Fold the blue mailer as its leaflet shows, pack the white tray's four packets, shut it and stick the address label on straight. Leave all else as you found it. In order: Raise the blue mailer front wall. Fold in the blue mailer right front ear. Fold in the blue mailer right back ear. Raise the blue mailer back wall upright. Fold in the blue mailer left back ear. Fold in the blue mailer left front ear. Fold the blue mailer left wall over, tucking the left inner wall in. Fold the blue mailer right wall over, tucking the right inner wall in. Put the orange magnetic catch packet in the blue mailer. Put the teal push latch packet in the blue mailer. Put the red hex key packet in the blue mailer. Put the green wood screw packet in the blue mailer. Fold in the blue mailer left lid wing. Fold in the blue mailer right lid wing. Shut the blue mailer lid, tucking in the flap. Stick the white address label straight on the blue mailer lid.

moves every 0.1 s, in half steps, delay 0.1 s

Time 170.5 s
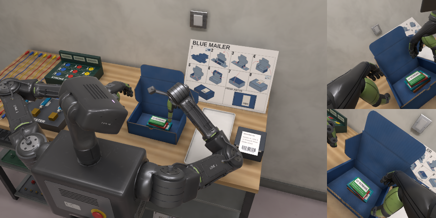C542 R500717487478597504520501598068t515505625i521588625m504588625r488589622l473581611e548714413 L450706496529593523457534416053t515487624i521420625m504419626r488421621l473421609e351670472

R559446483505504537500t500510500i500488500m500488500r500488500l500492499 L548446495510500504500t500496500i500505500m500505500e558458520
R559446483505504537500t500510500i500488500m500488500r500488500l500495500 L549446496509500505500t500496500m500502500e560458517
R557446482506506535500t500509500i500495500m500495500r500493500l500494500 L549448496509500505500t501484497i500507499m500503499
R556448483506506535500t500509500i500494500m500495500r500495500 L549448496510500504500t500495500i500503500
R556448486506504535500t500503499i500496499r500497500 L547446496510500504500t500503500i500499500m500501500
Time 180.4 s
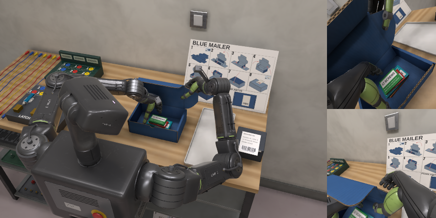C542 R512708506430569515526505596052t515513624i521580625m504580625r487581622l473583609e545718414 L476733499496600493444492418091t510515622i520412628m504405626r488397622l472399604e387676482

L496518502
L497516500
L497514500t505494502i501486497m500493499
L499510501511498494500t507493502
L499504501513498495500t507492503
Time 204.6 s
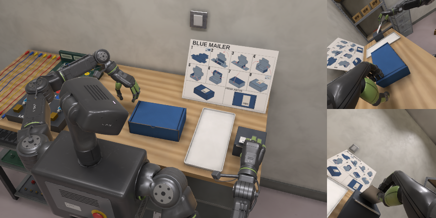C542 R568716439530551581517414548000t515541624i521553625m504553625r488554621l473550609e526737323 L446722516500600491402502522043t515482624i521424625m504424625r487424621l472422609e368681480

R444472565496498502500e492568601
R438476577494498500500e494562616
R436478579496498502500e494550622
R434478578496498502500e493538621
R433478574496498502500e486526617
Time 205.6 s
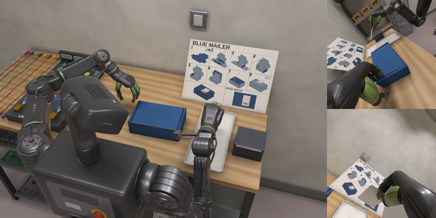C542 R532707476526559576519419556000t515541624i521553625m504553625r488554621l473550609e513757380 L446722516500600491402502522043t515482624i521424625m504424625r487424621l472422609e368681480

R407498540494498503500e503488554
R408498541494498503500e510482558
R407498540494496503500e512478565
R407498540493496502500e510472569
R407496540e508466575
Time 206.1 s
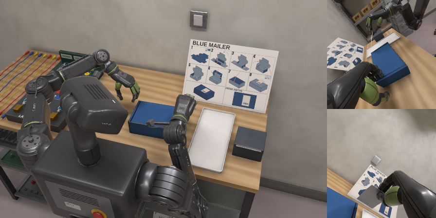C542 R503707489523564573520424561000t515541624i521553625m504553625r488554621l473550609e515752397 L445722516500600491402502522043t515482624i521424625m504424625r487424621l472422609e368681480

R411496538496498502500e506460576
R424498530494498503500e506460568
R442496523496498502500e507464552
R469498510e506478529
hold
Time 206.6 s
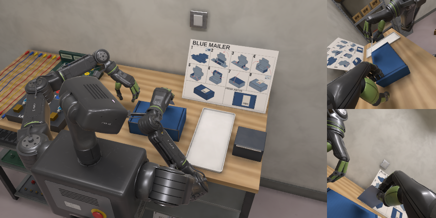C542 R485706497522567571520426564000t515541624i521553625m504553625r488554621l473550609e516742412 L445722516500600491402502522043t515482624i521424625m504424625r487424621l472422609e368681480

R501498499
hold
hold
R501504496500498500500e513498495
R503510494500496500500e524496492
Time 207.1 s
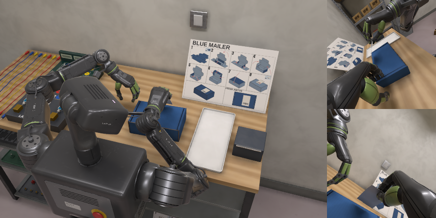C542 R485707497521567571520426564000t515541624i521553625m504553625r488554621l473550609e517742412 L445722516500600491402502522043t515482624i521424625m504424625r487424621l472422609e368681480

R504512493499494499500
R504514493499494499500
R504516493501496499500
R501516496
R501516496500498500500
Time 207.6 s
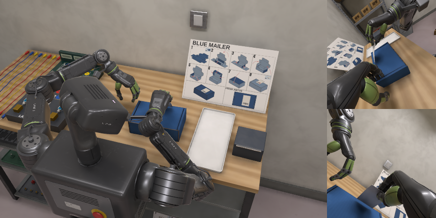C542 R486711496519567572516426565000t515541624i521553625m504553625r488554621l473550609e521743408 L445722516500600491402502522043t515482624i521424625m504424625r487424621l472422609e368681480

R500518494
R499520486
R496524478
R493528475
R495532476
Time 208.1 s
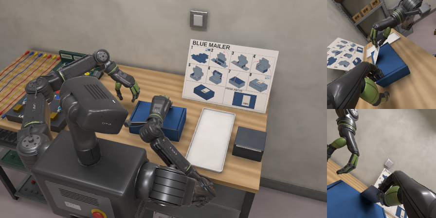C542 R485718492518567572516426565000t515541624i521553625m504553625r488554621l473550609e522747402 L445722516500600491402502522043t515482624i521424625m504424625r487424621l472422609e368681480

R496534478e506510470
R496534480e507508471
R498530485
R498524490
R500512494
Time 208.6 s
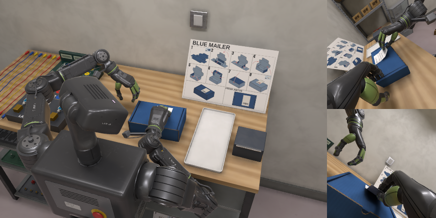C542 R484726488518567572516426565000t515541624i521553625m504553625r488554621l473550609e523750394 L445722516500600491402502522043t515482624i521424625m504424625r487424621l472422609e368681480

R500502497
hold
hold
hold
hold
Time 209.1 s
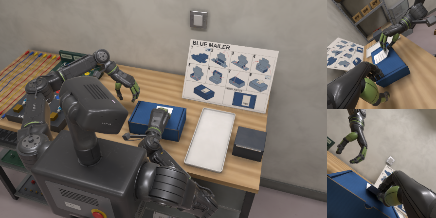C542 R483728488518567572516426566000t515541624i521553625m504553625r488554621l473550609e523750393 L445722516500600491402502522043t515482624i521424625m504424625r487424621l472422609e368681480

R503498497
Rm500499500r500501500
hold
hold
L524496492
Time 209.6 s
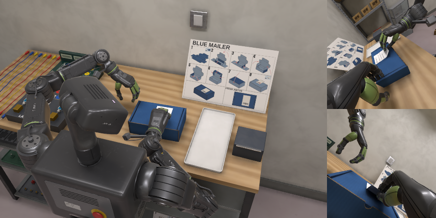C542 R484727488518567572515426566000t515541624i521553625m504554626r488555621l473550609e523750393 L445722516500600491402502522043t515482624i521424625m504424625r487424621l472422609e368681480

L547494486e531494507
L575498479e549490509
L592502476
L601504473
L602504474501500499500
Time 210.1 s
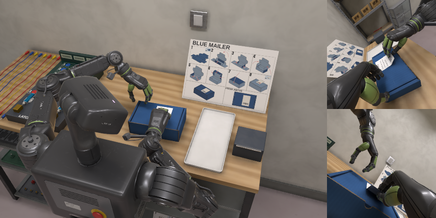C542 R484728488518567572516426566000t515541624i521553625m504554626r488555621l473550609e523750393 L469722511500600491402502522043t515482624i521424625m504424625r487424621l472422609e382680482

L599508474e578502501
L592512473e578500498
L568520481
L542528487
L517528494
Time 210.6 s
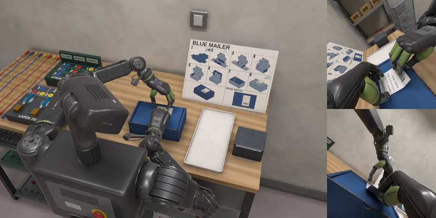C542 R484728488518567572516426565000t515541624i521553625m504554626r488555621l473550609e523750393 L487728506500600491402502522043t515482624i521424625m504424625r487424621l472422609e399682481

Rt499504499i500497499r500501500 L503520497
L499512499
L499514499
L499514499
hold
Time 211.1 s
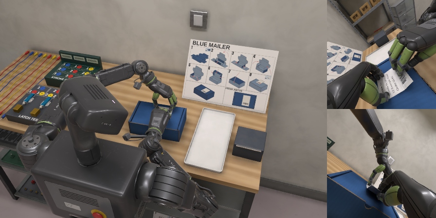C542 R484727487518567572516426565000t515541624i521554625m504554626r488556621l473550609e523750393 L488729506501600492402502522044t515483624i521424625m504424625r487424621l472422609e400683481

hold
Rt500502499i500498499
Rt501500500i500501500m500499500 Lm500499500
Rt500498500i500502500m500502500r500502500l500502500
Rt500496500i500505500m500505500r500505500l500505500
